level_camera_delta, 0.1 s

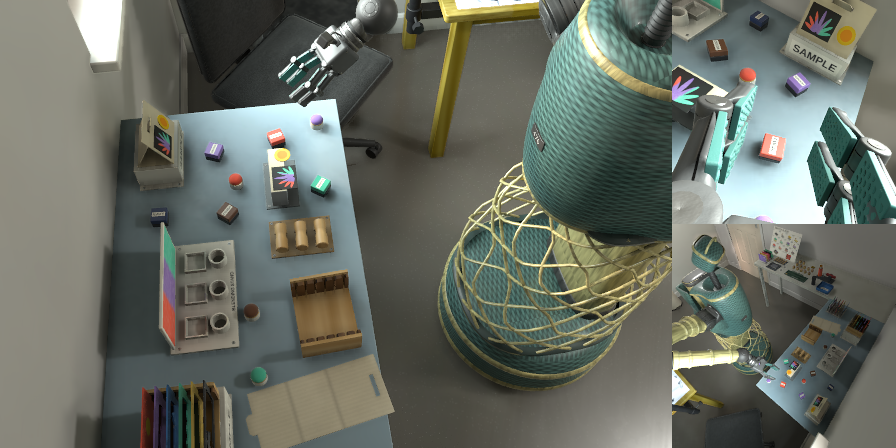R -94 1062 995, -75 58 -33, -41 0 91, 53. Camera 1240, -1 85 52, 100 1 0

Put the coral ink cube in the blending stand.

R499504498
